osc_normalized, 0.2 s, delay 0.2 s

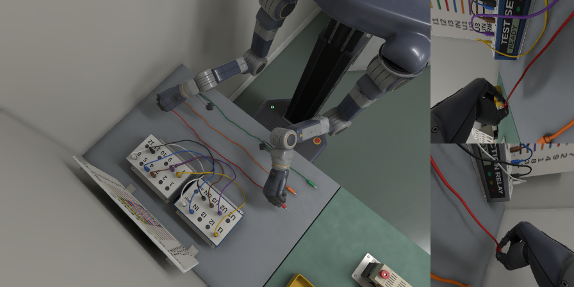R 545 -382 66, 10 -71 -70, 99 3 11, 0, tips 15 37 124, 17 57 126, 7 44 66, -9 40 58, -21 40 53. L 538 224 66, 11 70 -70, -99 5 -11, 0, tips 15 -38 124, 17 -58 126, 7 -44 66, -10 -41 58, -21 -40 53. Base. Camera 765 182 1082, -22 -26 -94, -68 73 -5

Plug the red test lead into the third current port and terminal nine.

[0.049, 0.078, 0.164, 0.121, -0.186, -0.025, 1.00, 0.000, 0.000, 0.000, 0.000, 0.000, 0.000, 0.000, 0.006, -0.005, -0.003, 0.005, -0.006, 0.000, 0.000, 0.000, 0.069, -0.063, 0.163, -0.124, -0.169, 0.017, 1.00, 0.000, 0.000, 0.000, -0.002, -0.006, 0.001, 0.000, -0.006, -0.002, 0.000, -0.004, -0.007, 0.000, 0.000, 0.000, 0.000, 0.000, 0.000]
